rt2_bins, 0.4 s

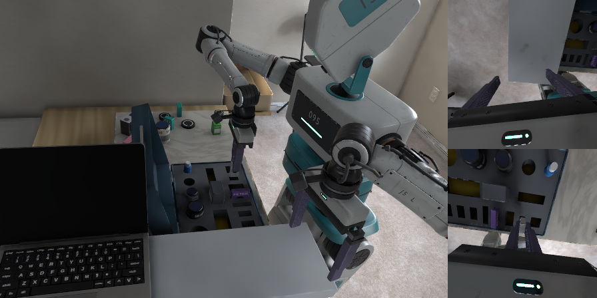R 286 -144 972, 0 0 -100, -22 -98 0, 15. L 350 320 1147, 0 0 -100, 0 -100 0, 128. Base. Camera 770 664 1749, -38 -70 -61, -91 40 10

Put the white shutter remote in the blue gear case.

0 127 130 123 127 129 128 255 128 128 128 128 128 128 0 128 128 128
